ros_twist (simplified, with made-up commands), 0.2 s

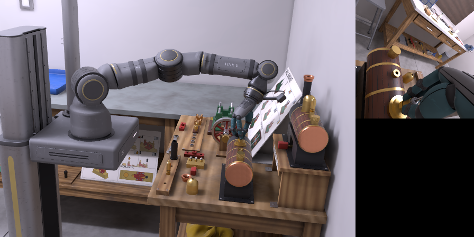R 540 30 156, 0 0 -100, -71 -70 0, 2, tips 13 29 104, 22 45 106, 5 44 104. Base. Camera 505 -1173 636, -13 93 -34, 99 15 4

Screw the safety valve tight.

twist: {linear: {x: 0.004, y: 0.002, z: -0.002}, angular: {x: 0.03, y: 0.03, z: 0.06}}
gripper: {position: 0.000}
thumb: {thumb_x: -0.019, thumb_y: -0.054, thumb_z: 0.021}
index: {index_x: 0.015, index_y: 0.039, index_z: 0.014}
middle: {middle_x: 0.004, middle_y: 0.019, middle_z: 0.007}
cmd_vel: {linear: {x: 0.000, y: 0.000}, angular: {z: 0.00}}
